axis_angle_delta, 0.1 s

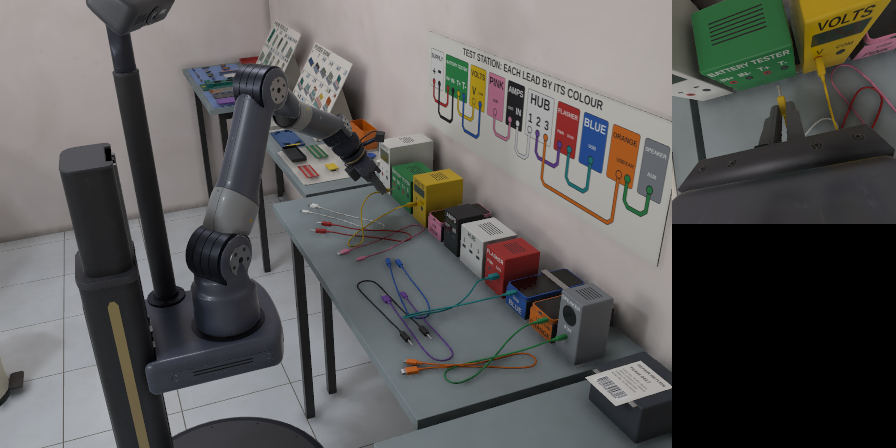R 553 301 883, 56 2 -83, 4 -100 1, 10. Base. Camera -89 -1303 1638, 27 85 -45, 95 -32 -4

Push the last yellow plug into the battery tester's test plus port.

position: 1.7 1.8 -1.7; rotation: 0.42 -0.05 -0.91 1.4; gripper: 0.0
base: 0.0 0.0 0.0
